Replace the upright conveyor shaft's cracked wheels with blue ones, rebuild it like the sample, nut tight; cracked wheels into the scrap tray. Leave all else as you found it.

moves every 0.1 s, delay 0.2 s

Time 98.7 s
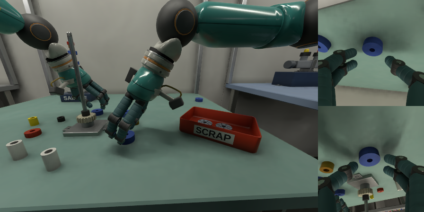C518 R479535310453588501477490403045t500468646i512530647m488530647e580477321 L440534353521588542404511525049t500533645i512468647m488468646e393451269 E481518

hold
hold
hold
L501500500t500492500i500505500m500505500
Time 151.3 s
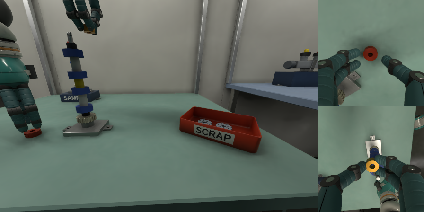C518 R456475327501600500496500400012t500485645i512514646m488514646e527436315 L416532316500600500423500563037t500528646i512473646m488474647e382443255 E481518

R492508499 L500500500
R497508500
hold
hold
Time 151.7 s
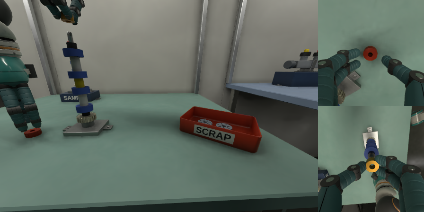C518 R448473325500600500497500400012t500485645i512514646m488514646e519435311 L416532316500600500423500563037t500528646i512473646m488474647e382443255 E481518

hold
R500505501 L500504500
R499508501 L499508500
R499508501 L499511501
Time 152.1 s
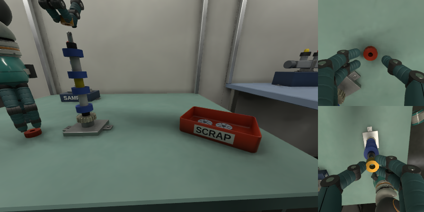C518 R448473324500600500497500400012t500485645i512514646m488514646e519435311 L416532316500600500423500563037t500528646i512473646m488474647e382443255 E481518

R499506500 L500512501
R500506500 L501510500
R500507500 L500507500
R500510500 L500504500
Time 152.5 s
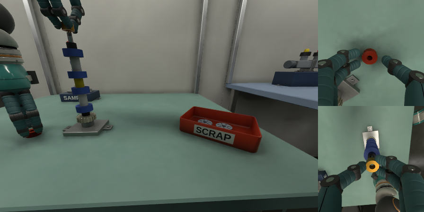C518 R448476325500600500497500400012t500485645i512514646m488514646e519437312 L416536316500600500423500563037t500528646i512473646m488474647e382445256 E481518

R500511500
R500510500
R500508500
hold
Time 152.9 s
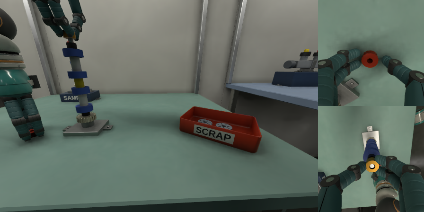C518 R448481325500600500497500400012t500485645i512514646m488514646e520439313 L416538316500600500423500563037t500528646i512474646m488474647e382446257 E481518

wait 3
Rt500506498i500495499m500495499 L500501500t500496500i500504500m500504500
Rt500502499i500498499m500498499 Lt500495500m500505500
Rt500499500i500501500m500501500 Lt500495500i500504500m500505500
R500499501t500498500i500502500m500502500 L500502500t500495500i500504500m500505500
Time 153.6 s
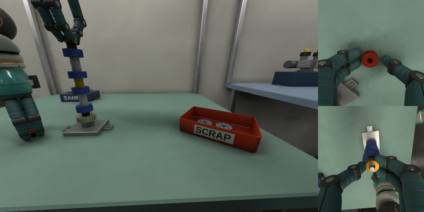C518 R448482325500600500497500400012t500485645i512514646m488514646e520440314 L416538316500600500423500563036t500527646i512474646m488474647e382446257 E481518

R500492500t500497500i500504500m500504500 Lt500495500i500504500m500505500
R501483500t500496500i500504500m500505500 Lt500495500i500504500m500505500
R503473500t500493500i500507500m500507500 Lt500495500i500504500m500505500
R507468501 Lt500499500i500504500m500501500
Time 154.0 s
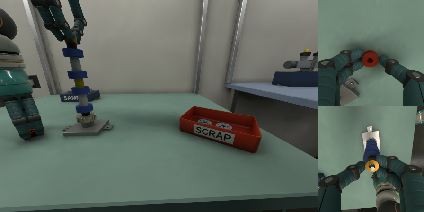C518 R448481325500600500497500400017t500482645i512517647m488517647e520440314 L416538316500600500423499563025t500522646i512479646m488480647e382446257 E481518

R521474504e518480500 Li500504501
R535483507e535479506 Lt500496499i500501500m500503499
R544493509 Lt500491497i500504498m500507498
R548500510 L500501500t500486495i500507497m500510497
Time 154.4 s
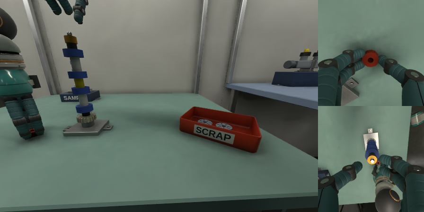C518 R452470325500600500497500400030t500476646i512523647m488523647e523433312 L416538316500600501423499563022t500521646i512482647m488482647e382446257 E481518

R549504510 L500493500t500485495i500508497m500511497
R549505510e548503508 L500483500500499500500i500509497m500511496
R550507509e549505505 L501468500500495500500t500487495
R549507509e547506502 L502458499499490500500t500488495
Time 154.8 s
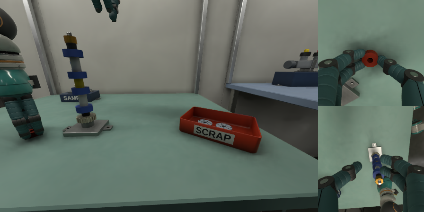C518 R472468329499600500497500400031t500475645i512524647m488523647e543432317 L416537316500600500423500563019t500518645i512482646m488483647e382446256 E481518

R546507509e543506499 L504452500499486500500
R542506508 L505451501500484499500
R535505506 L508451502500483499500
R527502505 L510451502499483500500e510477497
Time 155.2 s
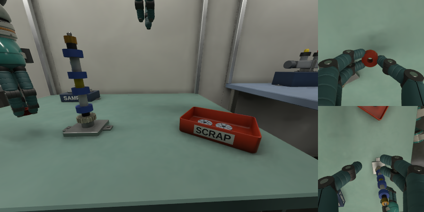C518 R493471333499600500497500400031t500475645i512524647m488523647e564434318 L417520316499600500415500552018t500518645i512482646m488483647e382438253 E481518

R518501504 L513452503499483500500e513477500
R511500503 L516453504499483500500e514479501
L519455505500483500500e517480504
R501500500 L521456506500484500500e519480505
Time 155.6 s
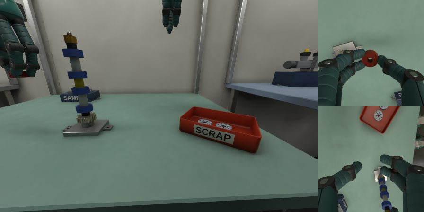C518 R506473335499600499497499400031t500475645i512524647m488523647e575436317 L421499317500600500404500528018t500518645i512482646m488483647e386429251 E481518

L525458507500484500500e523480508
L529460508500483500500
L532468508499484500500
L533475509499486499500
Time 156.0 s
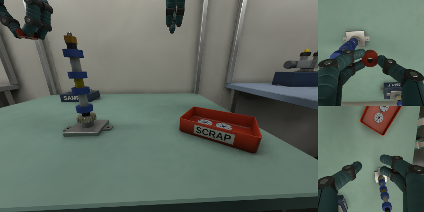C518 R507472336500600499497499400031t500475645i512524647m488523647e576436316 L431479320500600500400500503018t500518645i512482646m488483647e394420253 E481518

R500500500501500500500 L529491508500488500500
L523504506500490500500
L513513504500493500500
L505516502500495500500
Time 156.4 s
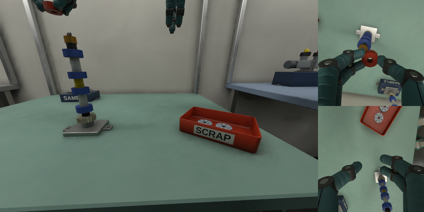C518 R507473336500600500497500400031t500475645i512524647m488523647e576436316 L444469323500600500402500481018t500518645i512482646m488483647e405415258 E481518

L500511500
L499504500
L500500500
hold
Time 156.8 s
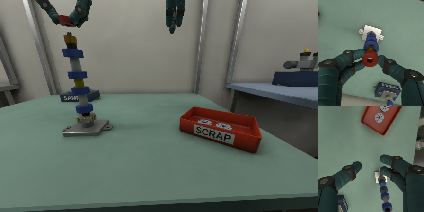C518 R507473336500600500497500400031t500475645i512524647m488523647e576436316 L448474324499600500404499474018t500518645i512482646m488483647e407416261 E481518

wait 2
L499504500
L499507501
L499508501
L500506500
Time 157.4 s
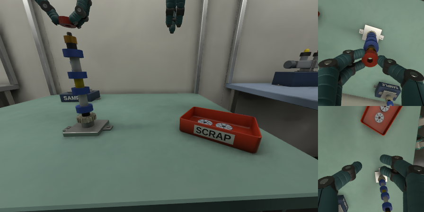C518 R507472336500600500497500400031t500475645i512524647m488523647e576436316 L448475324500600500403500474018t500518645i512482646m488483647e407416261 E481518

L500504500
L500503500
hold
L500501500500503500500
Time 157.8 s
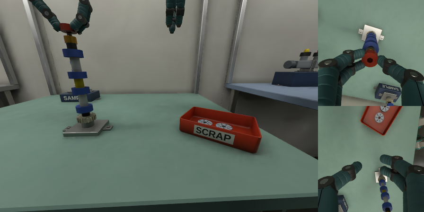C518 R507472336500600500497500400031t500475645i512524647m488523647e576436316 L448478324500600500403499474018t500518645i512482646m488483647e406417261 E481518

L500500501501521500500
L500500501501541500500
L500500501501549500500e496507503
L500501501500551501500
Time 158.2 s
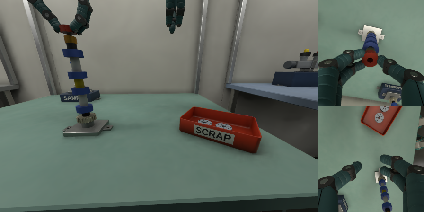C518 R507472336500600500497500400031t500475645i512524647m488523647e576436316 L448478324500600500401500487018t500518645i512482646m488484646e405418261 E481518

L501500500501551501500
L501500500501551501500
L500500500501552500500
L500500500500552501500
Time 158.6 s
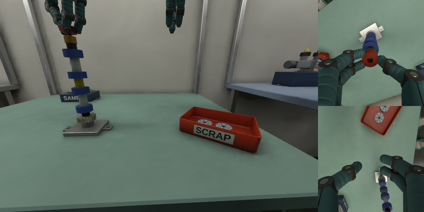C518 R507472336500600500497500400031t500475645i512524647m488523647e576436316 L448478325500600500418500558018t500518645i512482646m488484646e404421263 E481518

L500500500500551501500e498507503
L500500499501551501500
L500500499501551500500
L500500499501552500500
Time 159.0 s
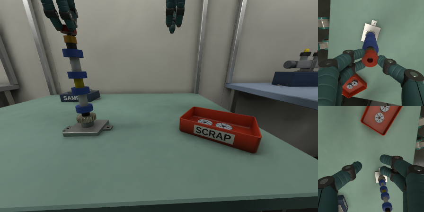C518 R507472336500600500497500400031t500475645i512524647m488523647e576436316 L448478325500600500482500598018t500518645i512483646m488484646e402425265 E481518

L500500499501551501500e498505502
L500500499501551501500
L499500499500551501500
L499500499500551500500
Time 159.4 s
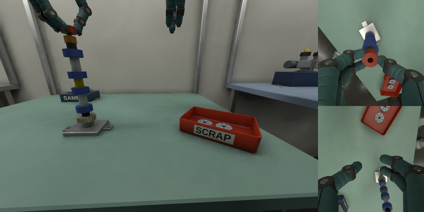C518 R507473336500600500497500400031t500475645i512524647m488523647e576436316 L448478324500600500556500583018t500519645i512483646m488484646e401429266 E481518

L499500499501551500500e497506501
L499500499501551500500
L499500499501552501500
L499500499500551501500
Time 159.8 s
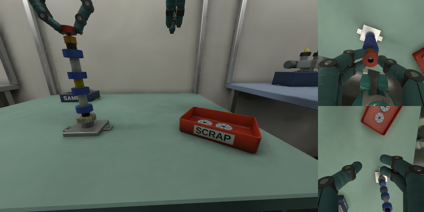C518 R507473336500600500497500400031t500475645i512524647m488523647e576436316 L448478324500600500598500522018t500519645i512483646m488484646e400432267 E481518

L498500499500551501500e499505502
L498500500501551500500
L498500500501551500500
L498500500500551501500
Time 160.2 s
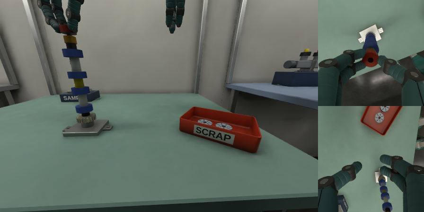C518 R507473336500600500497500400031t500475645i512524647m488523647e576436316 L448478324500600500585500448018t500519645i512483646m488484646e399435268 E481518

L498500500500551501500m500508497e500503501
L498500500500551501500
L498500500501551501500
L498500500501548500500
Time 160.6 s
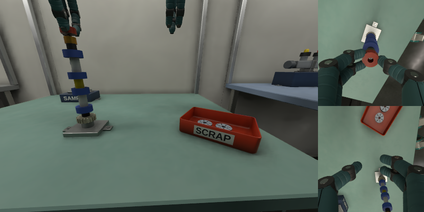C518 R507473336500600500497500400031t500475645i512524647m488523647e576436316 L448479324500600500525500403018t500519645i512483646m488484646e399438269 E481518

L498500500500530500500
Lt500488496i500510496m500509497
hold
hold
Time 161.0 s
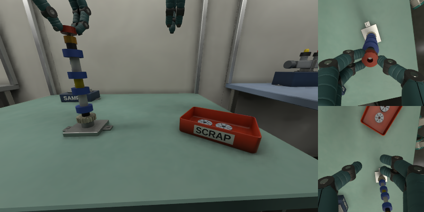C518 R507473336500600500497500400031t500475645i512524647m488523647e576436316 L448479324500600500462500407018t500518645i512482646m488484646e399440270 E481518

L499500501500500500500t500494498i500505498m500505498
L500500501t500500499i500500501m500501500
Lt500501500i500498500m500498500
L501500501500495500500t500502500i500497500m500497500
L501500501500477500500t500503500i500496500m500496500
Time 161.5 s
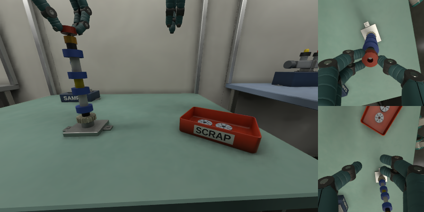C518 R507473336500600500497500400031t500475645i512524647m488523647e576436316 L448479324500600500460500408019t500519645i512482646m488483646e399440270 E481518

L501500500500458500500t500505500i500494500m500494500
L500500500500449500500t500505500i500496500e500493497
L500500500500447499500t500504500m500496500
L500500500499446499500t500501500i500499500
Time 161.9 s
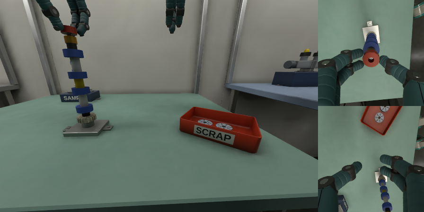C518 R507473336500600500497500400031t500475645i512524647m488523647e576436316 L448479324500600500492500400027t500523645i512478646m488479646e399439270 E481518

L500500500499447499500e501492497
L501500500500447500500
L500500500500447500500
L500500500499447499500
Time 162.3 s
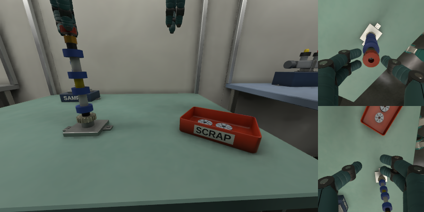C518 R507472336500600500497500400031t500475645i512524647m488523647e576436316 L448478324500600500566500425034t500526646i512476646m488476646e400436269 E481518

L500500500499446499500
L500500500500447500500e502489496
L500500500500447500500
L500500500500446499500
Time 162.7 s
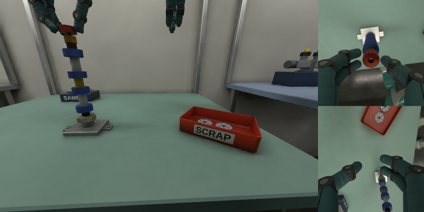C518 R507472336500600500497500400031t500475645i512524647m488523647e576436316 L448478324500600500600500495033t500526646i512476646m488475646e400434268 E481518

L500500500499446499500
L500500500499447499500
L500500500499447500500
L500500499499446500500e503490496
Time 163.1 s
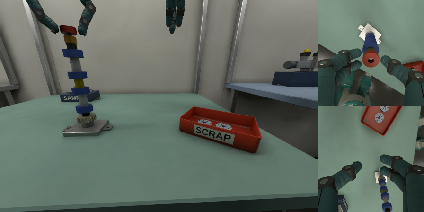C518 R507473336500600500497500400031t500475645i512524647m488523647e576436316 L448479324500600500573500568033t500526646i512476646m488475646e401430266 E481518

L501500500500446499500
L500500500500447499500
L500500500499447500500
L500500500499446500500e505489496
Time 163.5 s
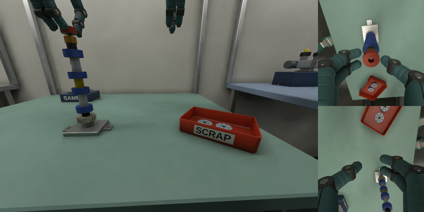C518 R507472336500600500497500400031t500475645i512524647m488523647e576436316 L448479324500600500502500600033t500526646i512476646m488475646e401426265 E481518

L500500500499447499500
L500499500499447499500
L500500500499447500500
L500500500499447500500
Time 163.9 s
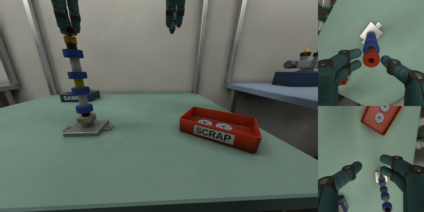C518 R507473336500600500497500400031t500475645i512524647m488523647e576436316 L448479324500600500430500571033t500526646i512476646m488475646e403423263 E481518

L500500500500447500500e506489495
L501500500500446499500
L501500500499450499500
L500500500499469500500
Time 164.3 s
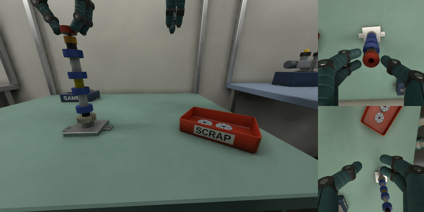C518 R507473336500600500497500400031t500475645i512524647m488523647e576436316 L448479324500600500400500499033t500526646i512476646m488475646e405418262 E481518

L500500500500489500500
hold
hold
Lt500496500i500504500m500504500
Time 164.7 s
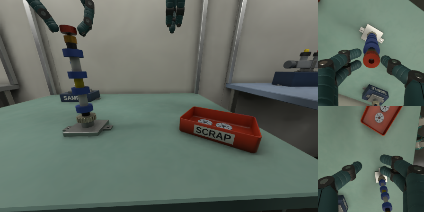C518 R507472336500600500497500400031t500475645i512524647m488523647e576436316 L448479324500600500412500453033t500526646i512476646m488475646e407416261 E481518

Lt500495500m500505500
Lt500495500i500505500
L499500500t500498500i500505500m500505500
Lt500501500i500505500m500505500
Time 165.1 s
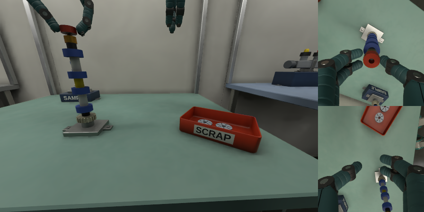C518 R507472336500600500497500400031t500475645i512524647m488523647e576436316 L448478324500600500412500453027t500523646i512478646m488479646e407416261 E481518

L500500500500504500500t500501500i500505500m500505500
L501500500500522500500i500505500m500505500
L500500500500542500500i500505500m500499500
L499501500501552501500t500493498i500504499m500504499e495508503
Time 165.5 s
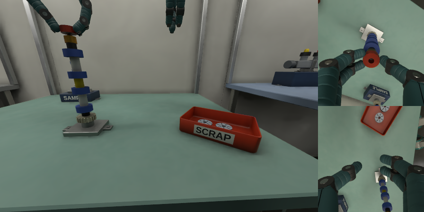C518 R507472336500600500497500400031t500475645i512524647m488523647e576436316 L448478324500600500409500459023t500523646i512483647m488483647e407416261 E481518

L499501500501553501500t500486495i500507496m500508496
L499500500501554501500t500480492i500513494m500514494
L500500500501554500500i500514494m500514494
L500500500501553500500m500514495
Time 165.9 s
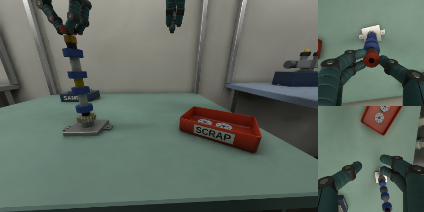C518 R507472336500600500497500400031t500475645i512524647m488523647e576436316 L448478324500600500406500533019t500521645i512485646m488485646e404420262 E481518

L500499500501553501500e498505503
L500499500501554501500
L500500500501553501500
L500499500501553501500
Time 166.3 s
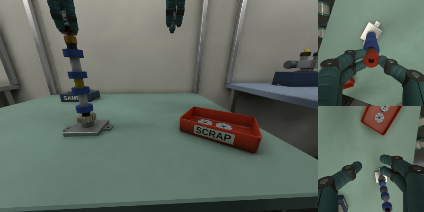C518 R507472336500600500497500400031t500475645i512524647m488523647e576436316 L448479324500600500458500591018t500520645i512485646m488485646e402424264 E481518

L500499500501554501500
L500500500500554500500
L500499500500554500500t500484494i500512495m500512495e499506503
L500499500501553500500t500482493i500514495m500514495
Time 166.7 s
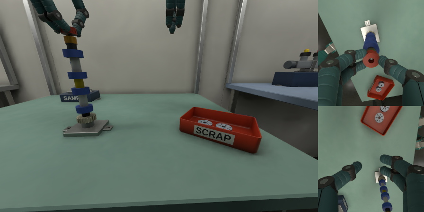C518 R507473336500600500497500400031t500475645i512524647m488523647e576436316 L448479324500600500536500593018t500520645i512485646m488485646e401428265 E481518

L500500500501554501500
L500500500501554501500
L500499500501554500500e499505502
L500500500501553500500
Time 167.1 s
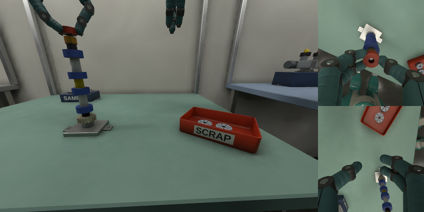C518 R507473336500600500497500400031t500475645i512524647m488523647e576436316 L448479324500600500592501539018t500520645i512485646m488485646e400432267 E481518

L500500500501553500500
L500500500500554500500
L500500500500554501500
L500500500501554501500t500484494i500512495m500512495e500504502
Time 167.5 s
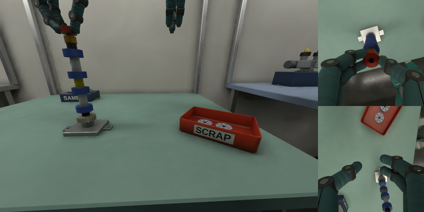C518 R507472336500600500497500400031t500475645i512524647m488523647e576436316 L448479324500600500592500462018t500520645i512485646m488485646e399434268 E481518

L500500499501554500500t500482493i500513495m500513495
L500499499500554500500
L500500500500553501500
L500500500500553501500i500514494m500514494
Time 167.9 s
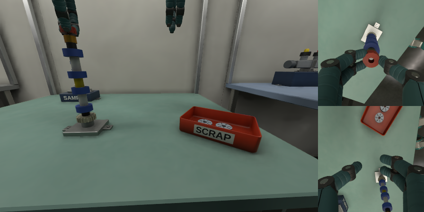C518 R507472336500600500497500400031t500475645i512524647m488523647e576436316 L448479324500600500536500407018t500520645i512485646m488485646e399437269 E481518

R500500500 L500500499500550500500e500504502
L500500500500532500500
hold
Lt500485494i500512495m500512495
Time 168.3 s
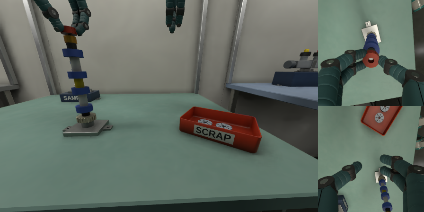C518 R507472336500600500497500400031t500475645i512524647m488523647e576436316 L448479324500600500464500407018t500520645i512485646m488485646e399440270 E481518

L500499499500500500500t500488496i500509497m500510497
hold
Lt500491497i500507497m500508497
L500500500t500497499i500503499m500503499
Lt500501500i500499500m500500499
Lt500502500i500498500m500498500
Lt500503500i500497500m500497500
Lt500504500i500496500m500496500
Lt500505500i500492500m500492500
Lt500502500
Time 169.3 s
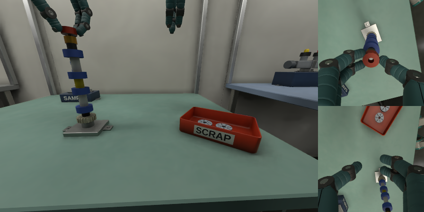C518 R507473336500600500497500400031t500475645i512524647m488523647e576436316 L448479324500600500460500408023t500523645i512482647m488482646e399440270 E481518

Li500496500
Lm500498500
hold
hold
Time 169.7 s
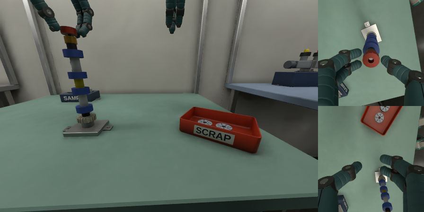C518 R507473336500600500497500400031t500475645i512524647m488523647e576436316 L448479324500600500460500408034t500526645i512475647m488475646e399440270 E481518

L500499500500496500500
L500499500500478500500
L500500500499458500500
L500501500499449499500
L500500500500447499500e500492497
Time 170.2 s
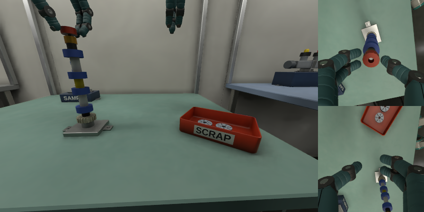C518 R507473336500600500497500400031t500475645i512524647m488523647e576436316 L448479324500600500473500404034t500526645i512475647m488475646e399440270 E481518

L500500499500447500500
L500500499500447500500
L500500500500446499500
L500500501499446499500
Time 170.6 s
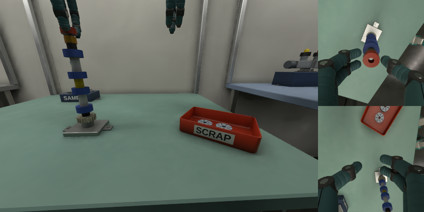C518 R507473336500600500497500400031t500475645i512524647m488523647e576436316 L448479324500600500549500413034t500526645i512475647m488475646e399437269 E481518

L500500500499447499500e501492497
L500499500500447500500
L500499500500447500500
L500500500499446499500
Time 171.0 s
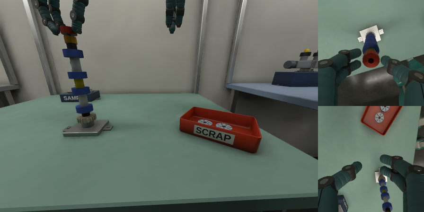C518 R507473336500600500497500400031t500475645i512524647m488523647e576436316 L448479324500600500597500475034t500526645i512475647m488475646e400435268 E481518

L500500500499447499500e502491496
L500501500499446500500
L500500500500447500500
L500499500500447500500
